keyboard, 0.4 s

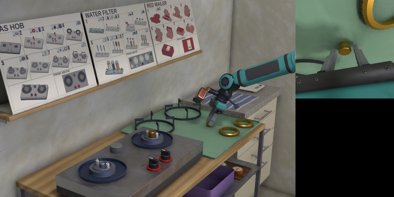R 313 802 2049, -41 91 -1, 2 0 -100, 45. Camera 831, 0 31 95, 100 0 0

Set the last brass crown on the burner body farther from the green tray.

-
